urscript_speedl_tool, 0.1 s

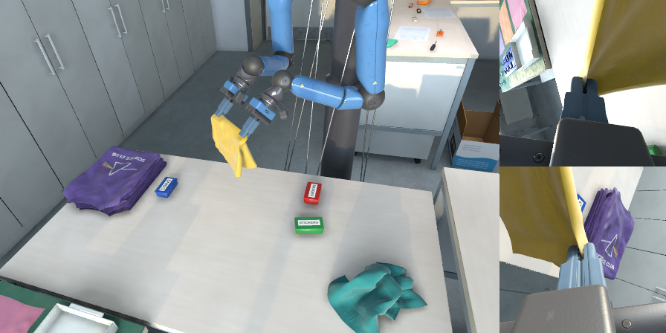R -167 624 1102, -64 64 -41, -54 -77 -35, 4. L -70 625 953, -64 64 -42, 54 77 35, 2. Base. Camera 1713, -5 63 78, 100 8 0

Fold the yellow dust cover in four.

speedl(in_tool([0.000, 0.000, 0.000, 0.00, 0.00, 0.00]), a=5) # right
rq_move(255) # right
speedl(in_tool([0.000, 0.000, 0.000, 0.00, 0.00, 0.00]), a=5) # left
rq_move(242) # left
set_base([-0.024, 0.012, 0.08])
